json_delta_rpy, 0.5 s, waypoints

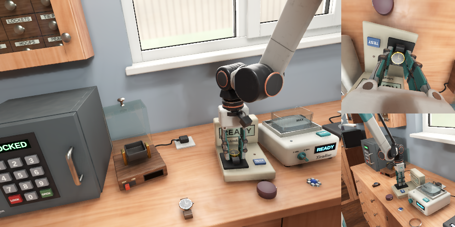R 603 171 79, 0 0 -100, 21 98 0, 36. Camera 19 419 480, 93 -9 -37, -14 -98 -13

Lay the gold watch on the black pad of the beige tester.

{"arm": {"position": {"x": 0.1, "y": 0.4, "z": -0.6}, "grip": 0.50}}
